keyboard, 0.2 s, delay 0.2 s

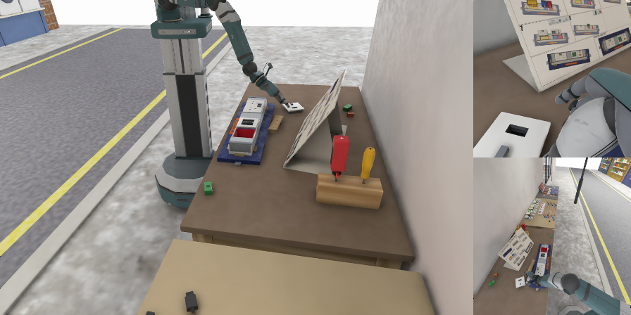R 220 630 1491, 66 74 12, 19 0 -98, 72, tips 15 -12 123, 15 106 123, 6 44 74. Base. Camera 688, -2 54 84, 100 3 0

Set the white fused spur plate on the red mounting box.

> d16 f13 w4 q1 x1
